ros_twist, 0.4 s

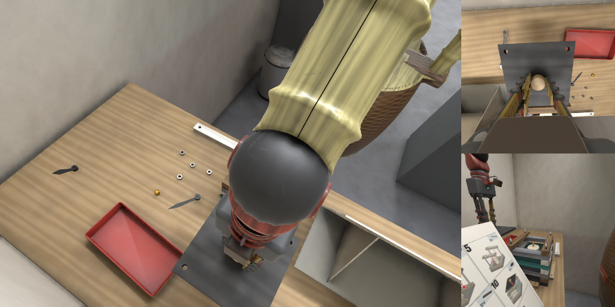R 686 44 221, -2 -1 -100, 10 -100 0, 32. Base. Camera 813 66 695, -48 -27 -83, -60 80 8

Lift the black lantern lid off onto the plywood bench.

twist: {linear: {x: 0.083, y: 0.019, z: -0.247}, angular: {x: 0.00, y: 0.00, z: 0.00}}
gripper: {position: 0.000}
cmd_vel: {linear: {x: 0.000, y: 0.000}, angular: {z: 0.000}}
